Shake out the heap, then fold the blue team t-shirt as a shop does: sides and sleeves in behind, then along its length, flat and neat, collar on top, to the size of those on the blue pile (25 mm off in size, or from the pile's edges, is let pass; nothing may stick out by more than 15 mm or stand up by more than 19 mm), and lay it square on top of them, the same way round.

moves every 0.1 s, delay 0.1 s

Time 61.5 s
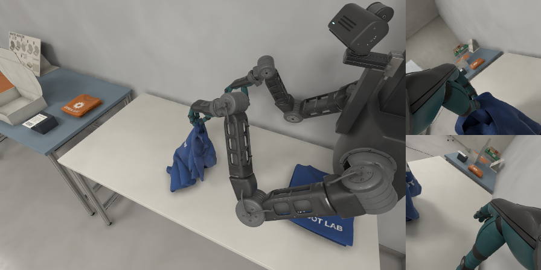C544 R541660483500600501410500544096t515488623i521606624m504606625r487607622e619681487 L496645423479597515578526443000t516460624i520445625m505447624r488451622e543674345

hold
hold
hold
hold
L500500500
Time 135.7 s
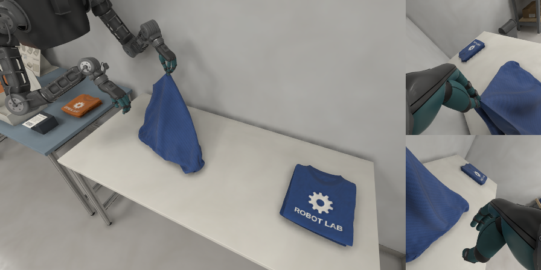C544 R401663466500600500590500457049t515515624i521579625m504579625r488580622e298646454 L452645523500600498418501557000t516456624i522447627m504453624r487453622e387643601

R490541514
R491537512e482500506
R492534511e485500505
R493529509e488501505
R494524508
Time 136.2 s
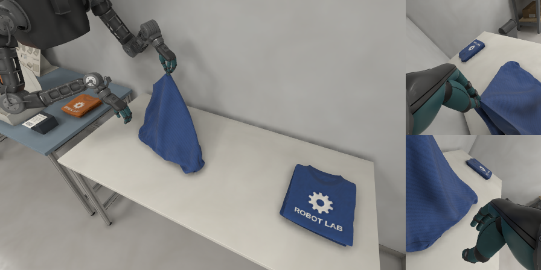C544 R396683472500600500590500457050t515514624i521579625m504579625r488580622e288647458 L452645523500600498418501557000t516456624i522447627m504453624r487453622e386642601

R496514505
hold
hold
hold
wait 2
R501504508
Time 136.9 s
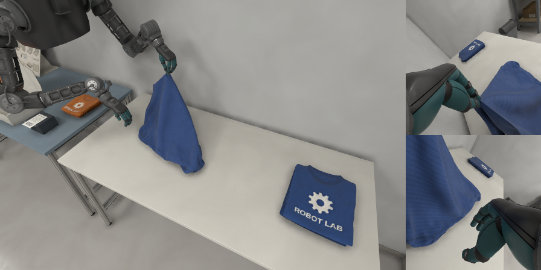C544 R395688474500600500590500457050t515514624i521579625m504579625r488580622e285647460 L452645523500600498418501557000t516456624i522447627m504453624r487453622e386643601

R501509516
R500513525
R500515528
R500516531
R500517532
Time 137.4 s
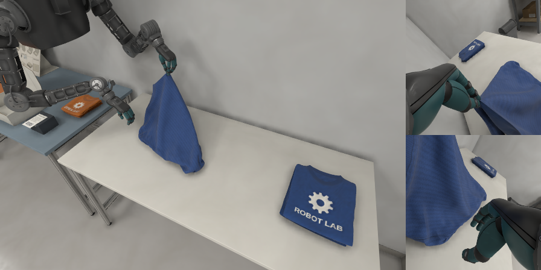C544 R395694485500600500590500457050t515514624i521579625m504579625r488580622e286649466 L452645523500600498418501557000t516456624i522447627m504453624r487453622e386643601

R500517532
R500516530
R500513526e505502512
R500510520e506501503
R500505511e505500499
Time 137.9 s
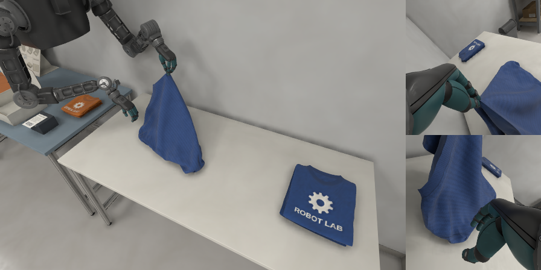C544 R395702500500600500590500457050t515514624i521579625m504579625r488580622e288651475 L452645523500600498418501557000t516456624i522447627m504453624r487453622e386642601

R500502504e502500499
hold
hold
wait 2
L506504496499499498500
L513508492498499496500
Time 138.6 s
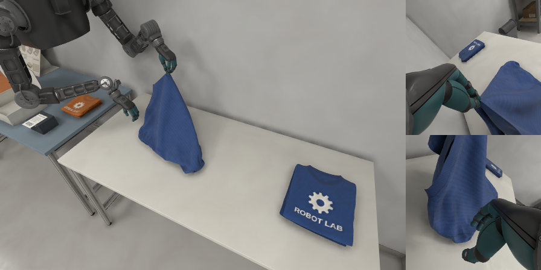C544 R395703502500600500590500457050t515514624i521579625m504579625r488580622e289651475 L452645523500600498418501557000t516456624i522447627m504453624r487453622e386643601

L518512488497498495500
L520513487497498495500
L523515486496498494500
L525516484495497493500
L527518482495497492500
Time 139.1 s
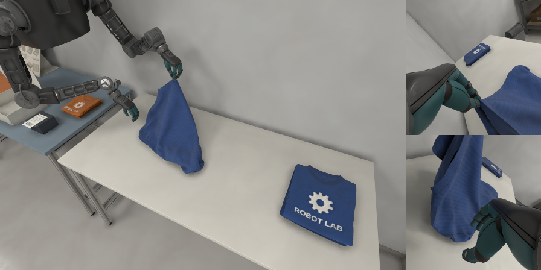C544 R395703502500600500590500457050t515514624i521579625m504579625r488580622e289651475 L461652517509599494417511555000t516456624i522447627m504453624r487453622e386643599

L528519481495497491500
L529519481495497491500e508495495
L529520481495497491500e511493494
L531520481495497491500e511493491
L529520480495497491500e512493489
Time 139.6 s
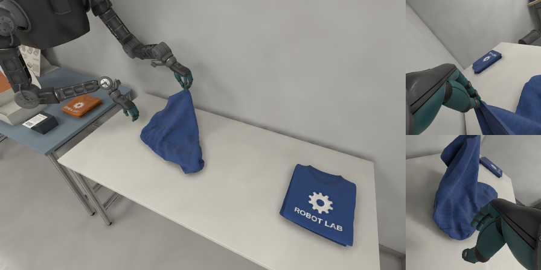C544 R395703502500600500590500457050t515514624i521579625m504579625r488580622e289651475 L479663506526596486417530548000t516456624i522447626m504454624r487453622e390640593

L528518481495497492500e513491487
L526517483495497492500e514489487
L524516484495497493500e514488487
L522515487496497493500e511490484
L519512488497498494500e505493480
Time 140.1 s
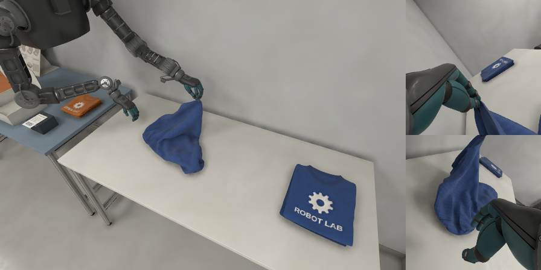C544 R395703502500600500590500457050t515514624i521579625m504579625r488580622e289651475 L492671497539590480420543541000t516456624i522447626m504454624r487453622e396636587

L514510490497499496500
L508506494498499498500
hold
hold
hold
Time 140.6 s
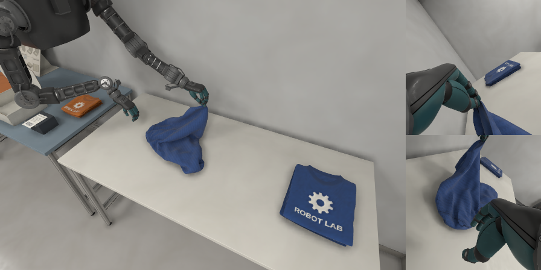C544 R395703502500600500590500457050t515514624i521579625m504579625r488580622e289651475 L499676493545587478422550538000t516456624i522447626m504454624r487453622e398633580

hold
hold
L501500501
hold
hold
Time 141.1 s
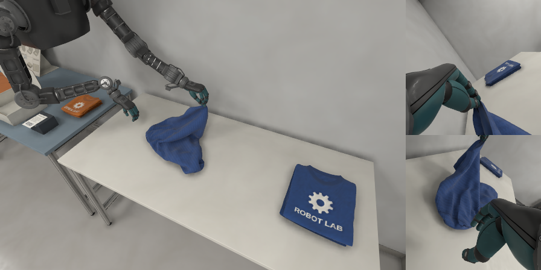C544 R395703502500600500590500457050t515514624i521579625m504579625r488580622e289651475 L499676493545587478422550537000t516456624i522447626m504454624r487453622e398633580

hold
hold
hold
hold
hold
hold
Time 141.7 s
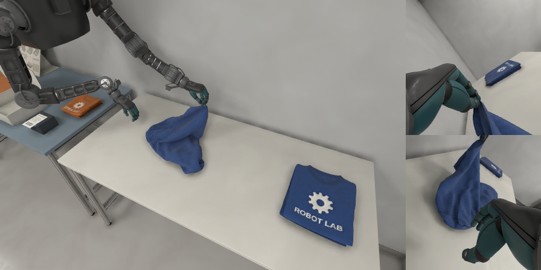C544 R395703502500600500590500457050t515514624i521579625m504579625r488580622e289651475 L499676493545587478422550537000t516456624i522447626m504454624r487453622e398633580

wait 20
Re505498489
Re512496474
R501500500e518494466
Re520492466
R500500501501500500500e521490468
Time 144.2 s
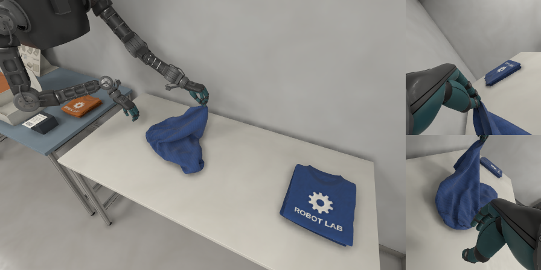C544 R395703502500600499590500457050t515514624i521579625m504579625r488580622e296649463 L499676493545587478422550537000t516456624i522447626m504454624r487453622e398633580

Re521489470
Re523488472
R500500501e524487474
Re525485476
Re525484478
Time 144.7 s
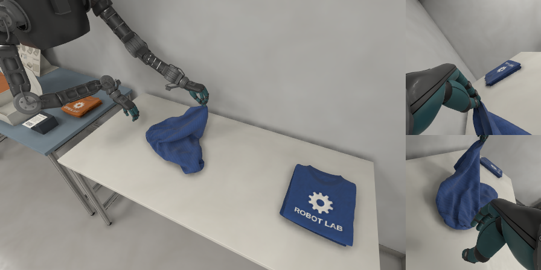C544 R395703502500600500590500456050t515514624i521579625m504579625r488580622e308642449 L499676493545587478422550537000t516456624i522447626m504454624r487453622e398633580

Rt500505500i500495500m500496500r500495500e525484481
R507504504500502500500e522492495
R516508508500504500500t501505500i500498500m500499500r500496500e519501512
R525513513500506501500t501514498i500493499m500497500e520506524 L500500501
R530515514500507500500t500503499i500497499m500499500e523507531
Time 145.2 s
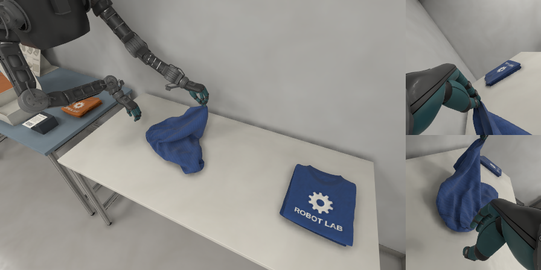C544 R401706505500600500587500451037t515522624i521574625m504575625r488575622e320639450 L499676493545587478422550537000t516456624i522447626m504454624r487453622e398633580

R534517516500508500500t500497500i500501500e528504534
R535517516500508500500i500503501e532500535
R535517516500508500500t500496501e530498537
R533516515500508500500e526497539
R528514513500507500500e522495536
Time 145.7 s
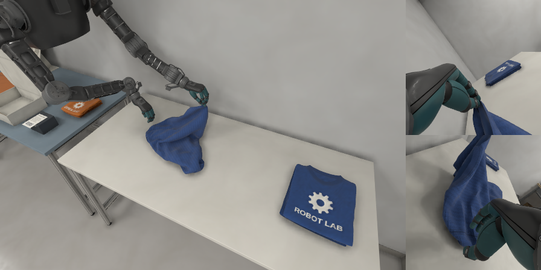C544 R419716513499600500579501439040t515519624i521574626m504574625r488575622e335640469 L499676493545587478422550537000t516456624i522447626m504454624r487453622e398633580

R522512511500506499500e521492529
R514514506e518491519
R508517501e512494514
R505519499500500500500
R504518500
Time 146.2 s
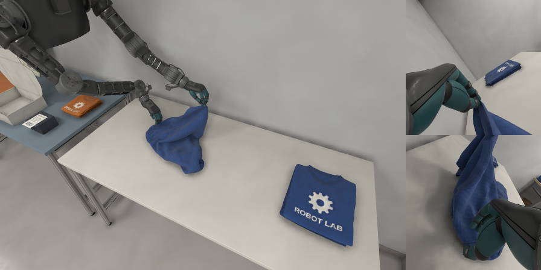C544 R426723516500600500576500435040t515519624i521574626m504574625r488575622e342636479 L499676493545587478422550537000t516456624i522447626m504454624r487453622e398633580

R502512501
hold
R500501499
hold
hold
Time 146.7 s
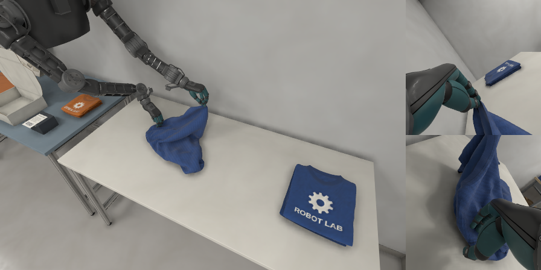C544 R427727516500600500576500435040t515519624i521574626m504574625r488575622e343636484 L499676493545587478422550537000t516456624i522447626m504454624r487453622e398633580

hold
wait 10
R500505500
R500511500
R500514501
R499513501
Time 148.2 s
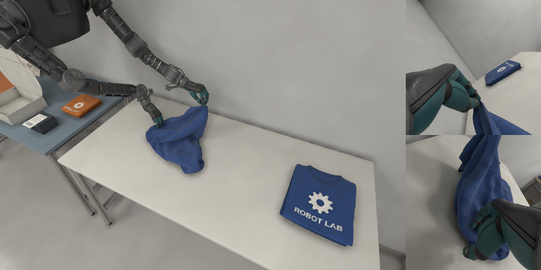C544 R427730516500600500576500435040t515519624i521574626m504574625r488575622e344636487 L499676493545587478422550537000t516456624i522447626m504454624r487453622e398633580

R499508500
Rm500500501
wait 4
Rm500501501
hold
Rt500504500i500496500m500497501r500496500
Rt500505500i500495500m500495500r500495500
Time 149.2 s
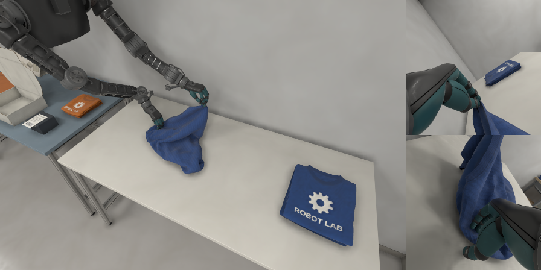C544 R427732516501600500576499435039t515519624i521574625m504573625r488575622e344635489 L499676493545587478422550537000t516456624i522447626m504454624r487453622e398633580

Rt500505500i500495500m500495500r500495500
Rt500505500i500494500m500495500r500495500
Rt500504500i500494500m500495500r500495500
Rt500504500i500494500m500495500r500495500
Rt500504500i500494500m500495500r500495500
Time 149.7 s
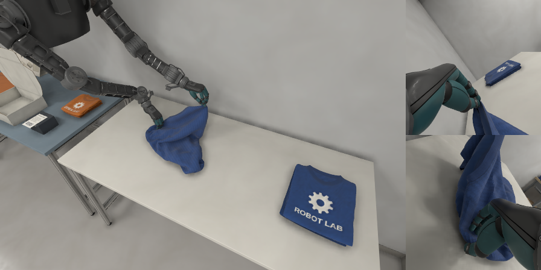C544 R427732516501600500576499435024t515527625i521566626m504566625r488567622e344635489 L499676493545587478422550537000t516456624i522447626m504454624r487453622e398633580

Rt500505500i500494500m500495500r500495500
Rt500505500i500494500m500495500r500495500
Rt500505500i500493500m500495501r500494500
Rt500505500i500493500m500496501r500494500
Rt500505500i500493499m500495500r500494500
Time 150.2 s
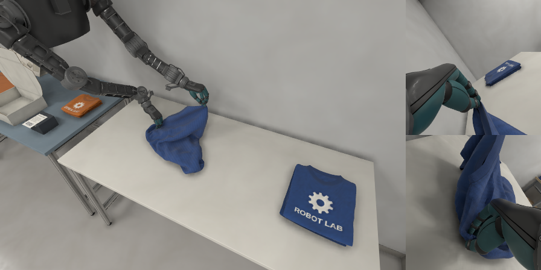C544 R427732516501600500576499435009t515534625i521557626m504558626r488558622e344635489 L499676493545587478422550537000t516456624i522447626m504454624r487453622e398633580

Rt500505500i500492499m500494500r500494500
Rt500506500i500493499m500494500r500494500
Rt500507500i500494499m500495500r500494499
Rt500509499m500494499r500495499
Rt501517495i499491497m500495498
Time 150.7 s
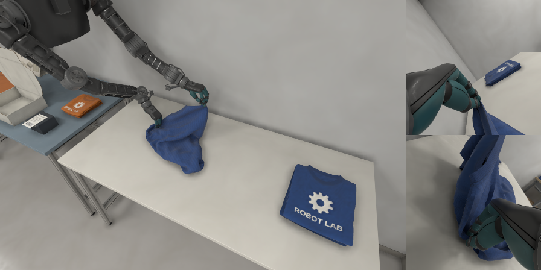C544 R427732516500600500576500435000t515536626i521551626m504551626r488549622e344635489 L499676493545587478422550537000t516456624i522447626m504454624r487453622e398633580

Rt503530486i498482492m501491495
Rt505542477i496474487m502488493
hold
hold
Ri496474487
